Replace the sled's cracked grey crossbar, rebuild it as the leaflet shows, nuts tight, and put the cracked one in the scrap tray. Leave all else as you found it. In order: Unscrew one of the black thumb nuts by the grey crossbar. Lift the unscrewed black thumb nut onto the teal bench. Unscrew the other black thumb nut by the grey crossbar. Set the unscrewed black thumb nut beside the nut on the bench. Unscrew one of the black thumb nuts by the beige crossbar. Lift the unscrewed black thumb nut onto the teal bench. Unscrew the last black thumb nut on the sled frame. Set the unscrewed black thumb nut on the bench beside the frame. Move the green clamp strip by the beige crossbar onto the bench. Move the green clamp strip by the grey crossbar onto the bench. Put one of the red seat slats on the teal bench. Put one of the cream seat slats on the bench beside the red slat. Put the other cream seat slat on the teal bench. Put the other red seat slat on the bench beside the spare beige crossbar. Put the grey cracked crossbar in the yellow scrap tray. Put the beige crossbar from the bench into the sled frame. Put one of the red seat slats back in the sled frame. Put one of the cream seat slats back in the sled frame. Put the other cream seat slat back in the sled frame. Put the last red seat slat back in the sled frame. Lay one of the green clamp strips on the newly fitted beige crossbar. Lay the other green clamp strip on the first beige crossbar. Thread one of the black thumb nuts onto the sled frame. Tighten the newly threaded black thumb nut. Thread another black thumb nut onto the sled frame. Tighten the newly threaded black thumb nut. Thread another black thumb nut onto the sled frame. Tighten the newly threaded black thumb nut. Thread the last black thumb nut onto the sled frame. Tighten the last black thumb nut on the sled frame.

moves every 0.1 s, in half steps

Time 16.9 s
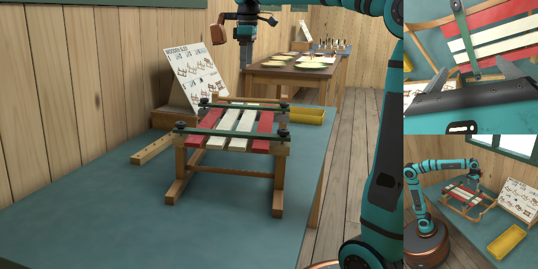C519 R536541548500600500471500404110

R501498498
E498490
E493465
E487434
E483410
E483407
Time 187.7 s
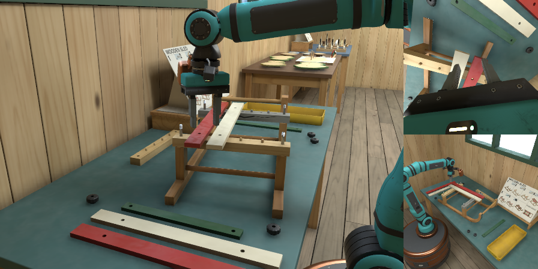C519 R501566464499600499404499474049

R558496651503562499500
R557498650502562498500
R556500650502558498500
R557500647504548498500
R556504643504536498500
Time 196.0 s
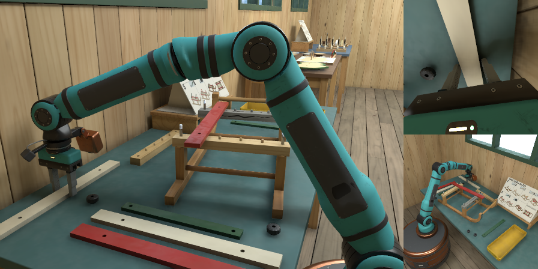C519 R402618471500600500408500540049

R505420502
R513390505
R521368508500498500500
R540358515500496500500
R557360525500494500500
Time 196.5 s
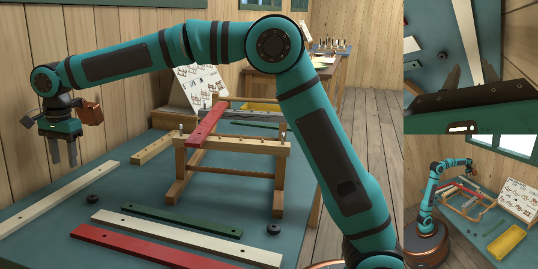C519 R405595473500600500408500539049

R580372533500494500500
R597388542500494500500
R615408549500492500500
R625428556500492500500
R634448560499492498500
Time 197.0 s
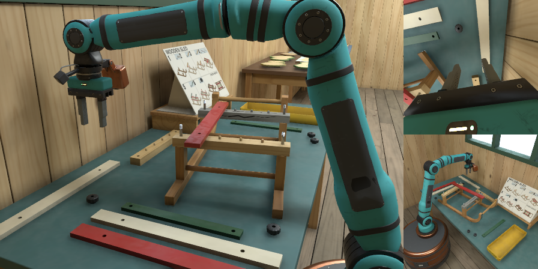C519 R427571483499600500406499534049

R639464560499494498500
R642478561500494500500
R643488561502494499500
R645494562502494499500
R643498561501492497500
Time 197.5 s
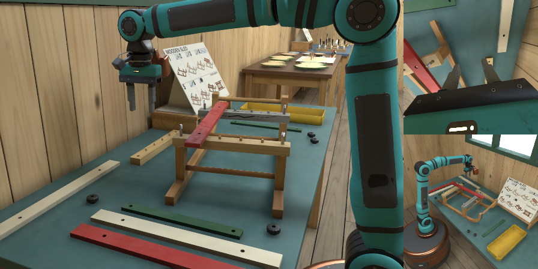C519 R459566497499600500404499529049

R645498562
R643498562502494499500
R642498562502494499500
R639500561
R626504554
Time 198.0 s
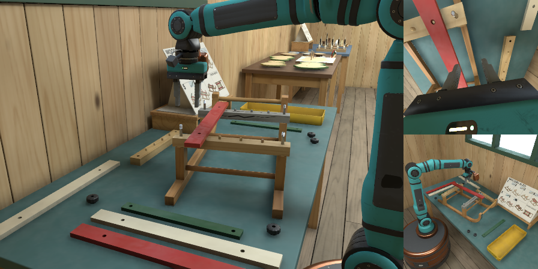C519 R487566509499600500403499525049

R602510544501498498500
R571518529
R539526517
R516522506
hold
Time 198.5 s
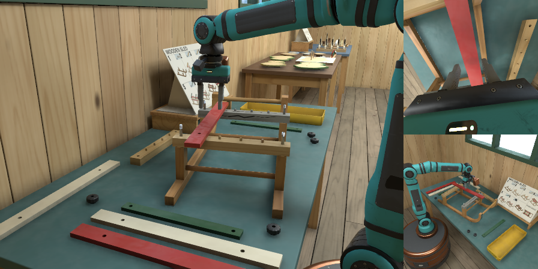C519 R505570518500600500403500524049

R501504498
hold
hold
hold
R500506500
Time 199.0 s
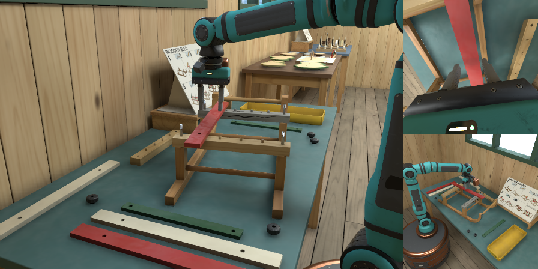C519 R506571517500600500403500524049

R500518500
R500532500
R501540498
R501538498
R501530498
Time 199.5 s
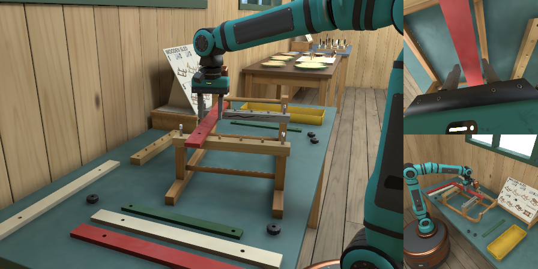C519 R505579518500600500403500524049

hold
R501506498
hold
hold
hold
R501496498500500500460
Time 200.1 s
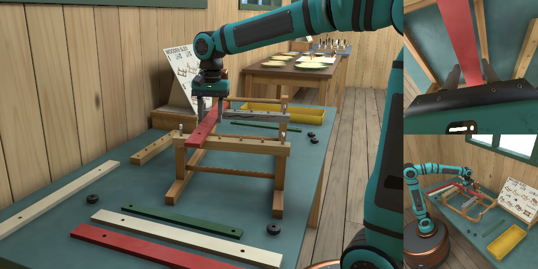C519 R505581518500600500403500524049

R501496498500500500460
R502498500500500500460
R502498500500500500490
R502498500500500502490
R501498498500500502490
R501496498
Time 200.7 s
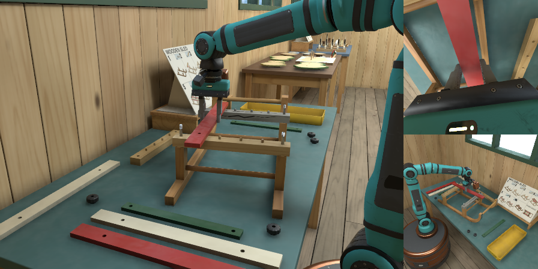C519 R505581518500600500403500524041

R501492498
R501484498
R502472500
R502462500
R501462498
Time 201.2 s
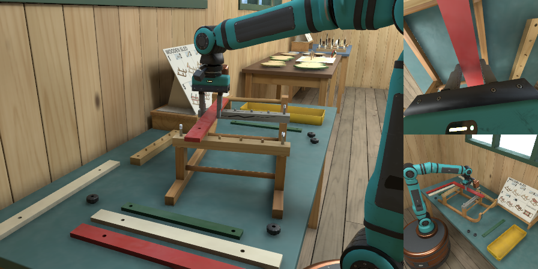C519 R505576518499600500403499524041

R501468498
R500480498
hold
hold
hold
R501482498
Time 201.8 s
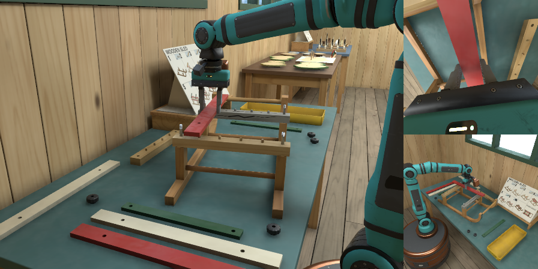C519 R505573518499600500403499524041

R498468499500502500500
R482446500
R459436502500502500500
R425444505500504498500
R397464508500508500500
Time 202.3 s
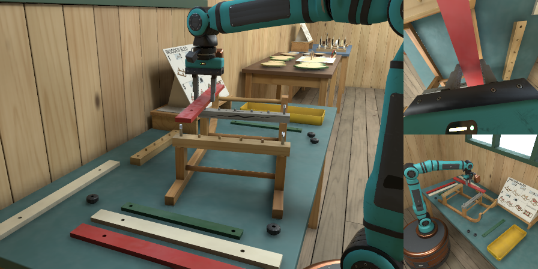C519 R499563518500600500403500525041

R376500510498510501500
R375532508498510501500
R389570506500510500500
R409598505501510502500
R434620503501510502500
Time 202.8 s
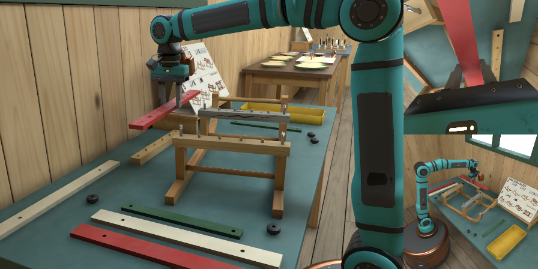C519 R472572520501600500406501533041

R452632502501510502500
R468640501501510502500
R478642500501508502500
R489632500501506502500
R496616500
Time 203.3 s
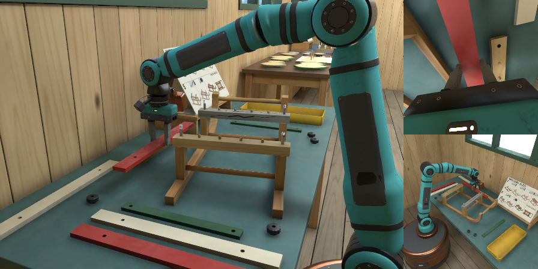C519 R464603521500600500408500539041

R499590498500502500500
R501564497
R504542498
R504526498
R502514499
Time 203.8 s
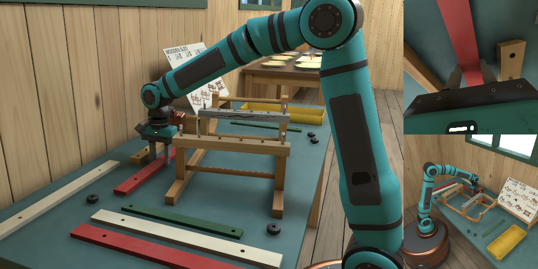C519 R464619521500600500408500540041

hold
hold
hold
R501498497500500500510
R501498497500500500509
hold
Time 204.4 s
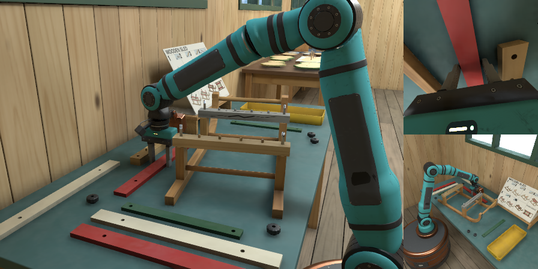C519 R464620521500600500408500540050

R502498499
R502490499
R502478499
R502452499
R502426499500504500500
R506398499501512502500
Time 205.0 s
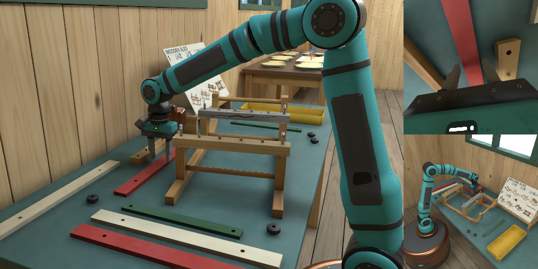C519 R464613521500600500409500541050

R512374503500528500500
R526360508500544500500
R539356513500558500500
R559364519500566500500
R579378527500570500500
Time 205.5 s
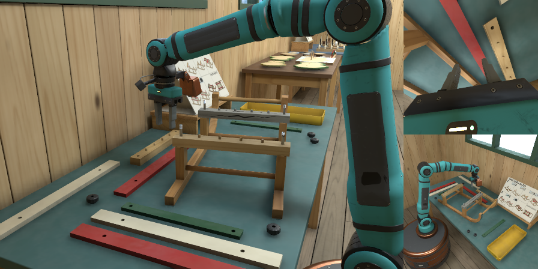C519 R471583523499600500428499569050

R600400537499572499500
R616424544498572499500
R629450550498572499500
R637472552501570498500
R640488553501570498500
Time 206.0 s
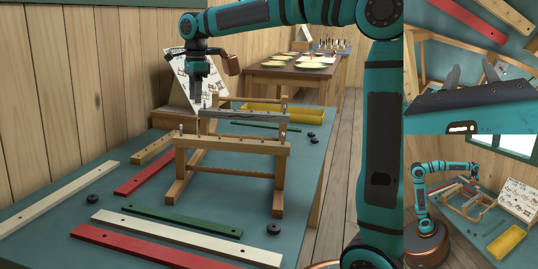C519 R496567534499600500477500597050

R642496552500570498500
R641498552500564498500
R635500552500550498500
R620506546500532498500
R599514536500518498500
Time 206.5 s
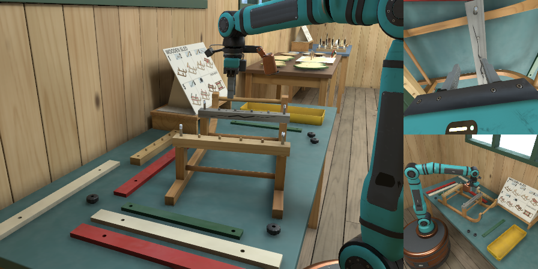C519 R527567546499600499521501598050

R569520524
R538526512
R516522504
R506514499
hold
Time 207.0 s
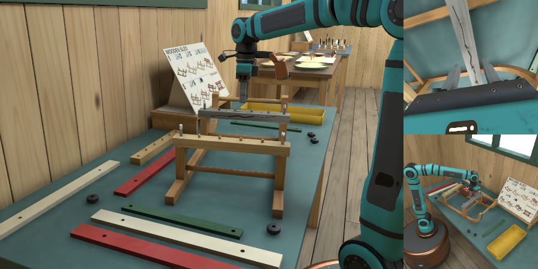C519 R535572549500600499524501597050

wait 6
R499496496
hold
hold
R501498498
hold
R501506498502500500506
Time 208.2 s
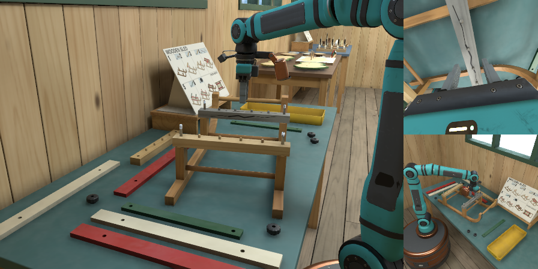C519 R535572549500600499524501597050

R501518498
R501536498
R501550498
R503554497
R501544498
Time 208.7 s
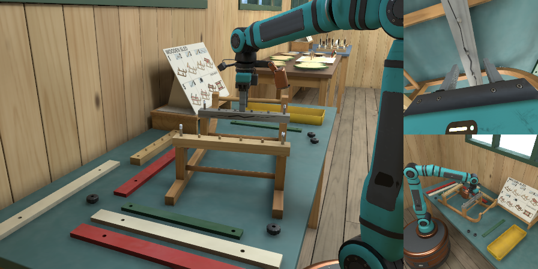C519 R535580549500600500524500597056

R501528498
R501512498
hold
hold
hold
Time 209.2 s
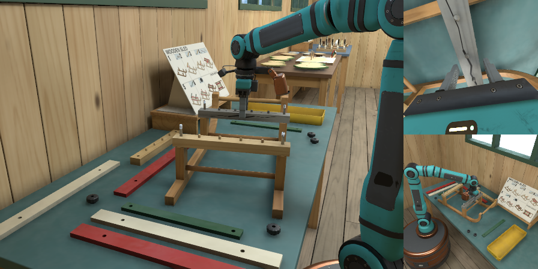C519 R536584549500600500524500597056

R501498498500500500460
R501498498500500500460
R501498498500500500460
R500498498500500500490
R500498498500500500490
R501498498500500500490
R501496498
R501488498
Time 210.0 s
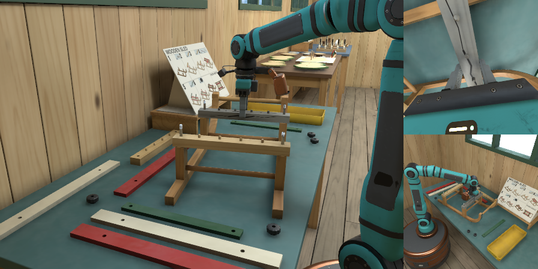C519 R535584549500600500524500597039

R501476498
R501456498
R501440498
R502426500
R501424498
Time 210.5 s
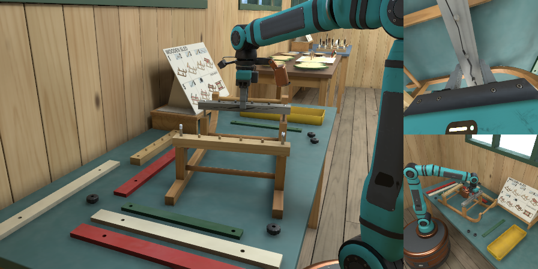C519 R536575549500600500524500597039

R501434498
R500450498
R501472498
hold
R501494498
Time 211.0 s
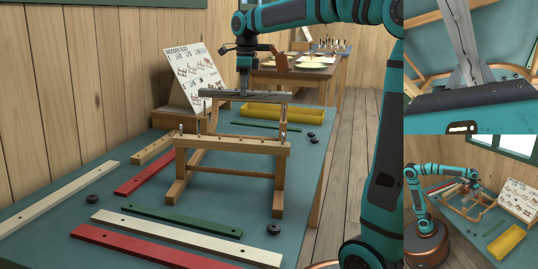C519 R536566549500600500524500597039

hold
hold
R506488507
R514480521
R529480551
R544484578
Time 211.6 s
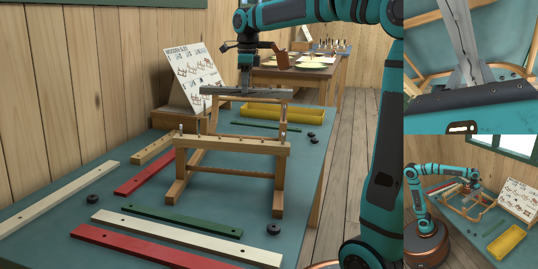C519 R538564553500600500524500597039

R559490605500502502500
R569494623500504500500
R576496632502506500500
R576496633502506500500
R577496633502508499500
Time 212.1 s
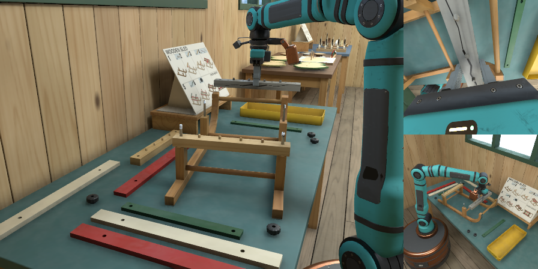C519 R552563580499600499526501596039

R576496635502508499500
R576498634502508499500
R575498636502506499500
R575496634501506497500
R576496635501506497500
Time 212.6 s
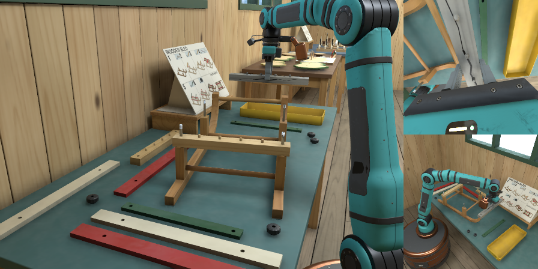C519 R569563611499600499532501595039

R576498635502508499500
R576504635502508499500
R575514632502508499500
R572528629502508499500
R569548623
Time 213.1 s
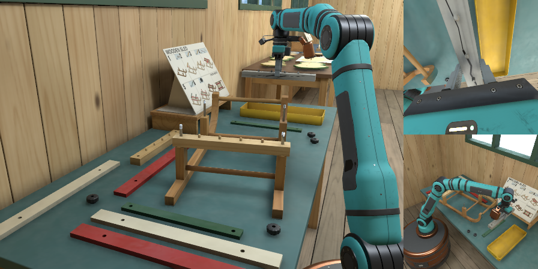C519 R586565642500600500537500593039

R562570613500506500500
R553596593500506500500
R542616574
R527620547
R516612526502502499500
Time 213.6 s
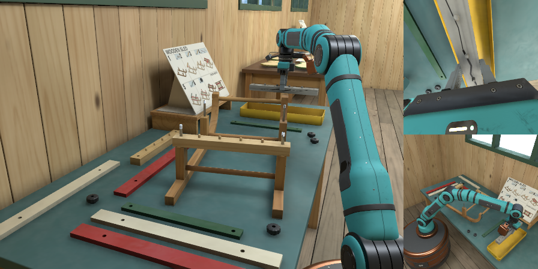C519 R597588662500600499540501592039

R506584508
R502556499
R501526497
R499508498
hold
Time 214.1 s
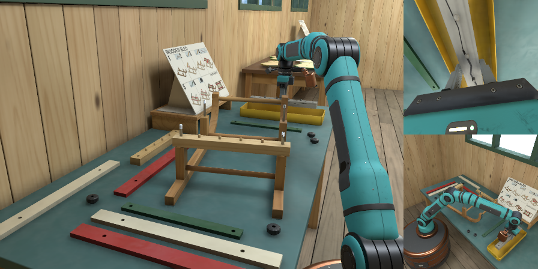C519 R598601664500600500541500591039

hold
hold
R500506496
R499518494
R499540494
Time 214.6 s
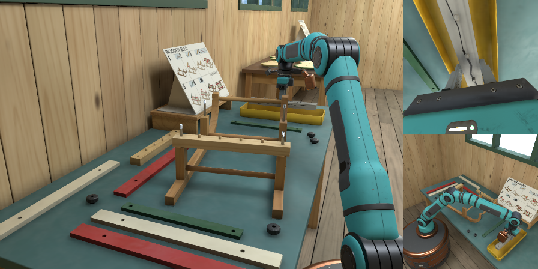C519 R597603663500600500541500591039

R500554496
R501556497
R501546497
R501530497
R501520497
